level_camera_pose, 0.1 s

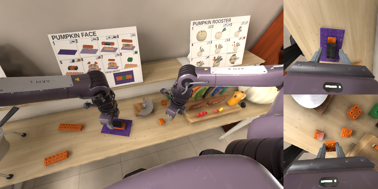R 169 556 311, 0 100 0, 63 0 78, 31. L -152 540 271, 0 100 0, 13 0 99, 56. Base. Camera 606, 0 76 65, 100 0 0
R542639328500600500563500578031 L462635318500600500513500599056 B500500500

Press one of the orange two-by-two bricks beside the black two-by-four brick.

R534631326501600500556500583001 L452633317500600500512500599056
